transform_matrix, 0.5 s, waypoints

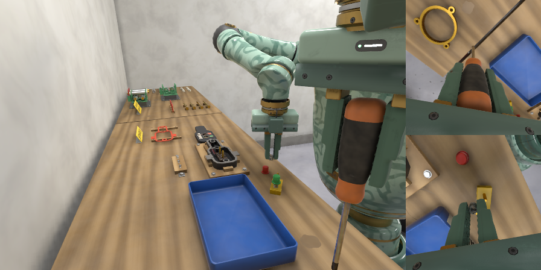R 336 -28 91, 0 -1 -100, -95 32 0, 11. L 445 338 263, -1 0 -100, 53 -85 0, 29. Base. Camera 620 504 375, -17 -92 -35, -98 20 -5
right matrix: -0.325 -0.946 -0.003 0.336 -0.946 0.325 -0.008 -0.028 0.008 0.000 -1.000 0.091; gripper: 0.011
left matrix: 0.849 0.528 -0.008 0.445 0.528 -0.849 -0.002 0.338 -0.008 -0.002 -1.000 0.263; gripper: 0.029
base: 0.000 0.000 0.000

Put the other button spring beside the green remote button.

right matrix: -0.367 -0.930 -0.008 0.324 -0.930 0.367 -0.001 -0.011 0.004 0.007 -1.000 0.073; gripper: 0.008
left matrix: 0.849 0.528 -0.007 0.445 0.528 -0.849 -0.003 0.337 -0.008 -0.002 -1.000 0.264; gripper: 0.000
